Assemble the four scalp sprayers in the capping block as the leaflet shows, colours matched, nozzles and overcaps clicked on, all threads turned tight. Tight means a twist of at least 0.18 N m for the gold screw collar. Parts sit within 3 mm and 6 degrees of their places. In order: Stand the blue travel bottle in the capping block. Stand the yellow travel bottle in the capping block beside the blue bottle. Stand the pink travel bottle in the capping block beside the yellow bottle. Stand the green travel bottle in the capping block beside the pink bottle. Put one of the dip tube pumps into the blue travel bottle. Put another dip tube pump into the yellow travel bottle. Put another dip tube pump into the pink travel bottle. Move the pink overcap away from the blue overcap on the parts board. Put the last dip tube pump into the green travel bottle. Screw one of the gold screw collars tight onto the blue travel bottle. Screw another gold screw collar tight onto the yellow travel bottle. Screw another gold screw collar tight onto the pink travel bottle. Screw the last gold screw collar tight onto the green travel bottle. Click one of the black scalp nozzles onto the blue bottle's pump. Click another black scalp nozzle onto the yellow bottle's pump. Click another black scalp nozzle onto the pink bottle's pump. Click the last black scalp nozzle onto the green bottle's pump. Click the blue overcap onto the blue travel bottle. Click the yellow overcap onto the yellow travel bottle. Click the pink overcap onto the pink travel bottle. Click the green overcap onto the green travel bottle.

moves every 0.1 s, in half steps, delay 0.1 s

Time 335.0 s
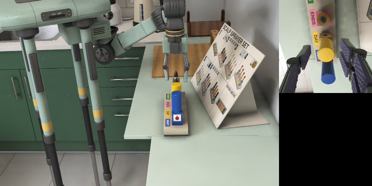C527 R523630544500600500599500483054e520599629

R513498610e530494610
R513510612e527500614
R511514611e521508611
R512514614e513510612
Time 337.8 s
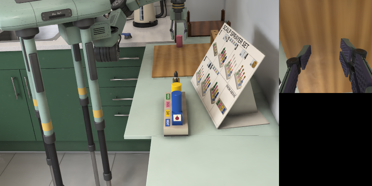C527 R541647705500600499599500483054e464614742

R511512611e478520511
R513514612e479502504
R513514610e484488498
R512512604e491492498
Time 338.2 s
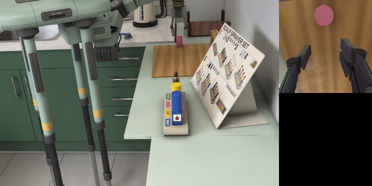C527 R543650732500600499599500483054e458615744

R509506563
R505502522
R503500500
hold
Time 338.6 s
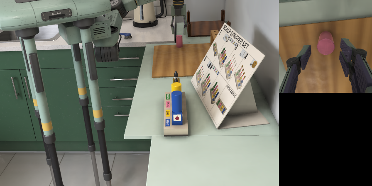C527 R544651740500600500599500483054e458615744

hold
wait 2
R502498497
hold
hold
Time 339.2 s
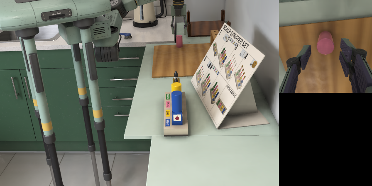C527 R544650740500600500599500484054e458615744

hold
R500522500
R499542502
R499552502
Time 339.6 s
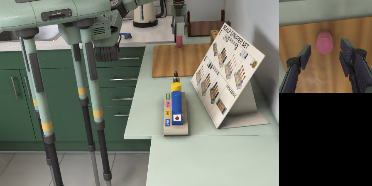C527 R544652740500600500599500484054e458616744

R500544500e495518506
R498536499e495510503
R498526499
R500516500
